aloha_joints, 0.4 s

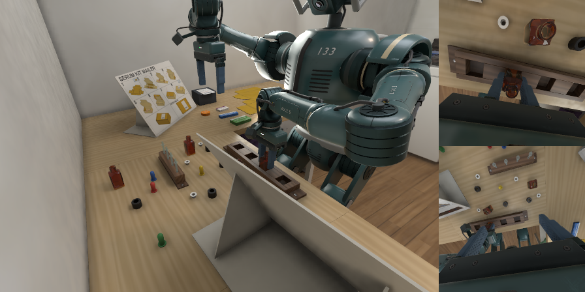R joints 118 34 -92 103 -64 97 -109, 401 -111 282, 0 0 -100, 0 -100 0, 110. L joints 84 25 -97 126 79 -86 102, 297 43 48, 1 0 -100, 0 -100 0, 33. Torso joints 361. Base. Camera 708 501 454, -41 -77 -49, -87 49 -4
[1.462, 0.431, -1.690, 2.199, 1.386, -1.496, 1.785, 0.30, 2.061, 0.591, -1.610, 1.805, -1.118, 1.701, -1.904, 1.00, 0.361, 0.000, 0.000, 0.000]

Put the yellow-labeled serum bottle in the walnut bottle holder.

[1.461, 0.431, -1.690, 2.198, 1.386, -1.496, 1.785, 0.43, 2.062, 0.591, -1.610, 1.805, -1.118, 1.701, -1.904, 1.00, 0.361, 0.000, 0.000, 0.000]
